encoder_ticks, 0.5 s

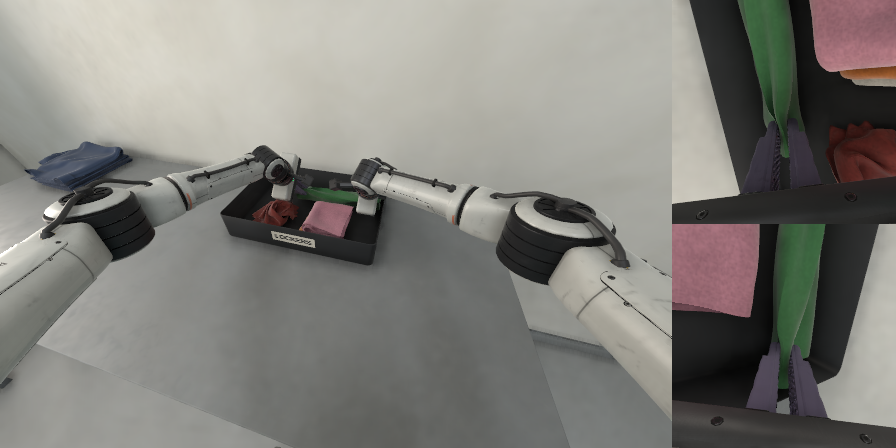R joints 82 0 -98 47 49 -60 -18, 744 -48 72, 67 -11 -74, 73 -12 68, 11. L joints 79 22 -88 49 65 -42 -62, 784 185 72, 67 -11 -74, -73 12 -68, 10. Torso joints 338. Base. Head 6 43. Camera 152 8 512, 73 7 -68, 10 -100 0
2986,2048,935,2578,2607,1370,1839,11,2948,2293,1046,2609,2790,1568,1338,10,338,0,0,2048,2112,2537

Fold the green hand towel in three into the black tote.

2979,2048,941,2573,2618,1369,1828,6,2944,2291,1046,2606,2797,1557,1330,6,338,0,0,2048,2114,2536
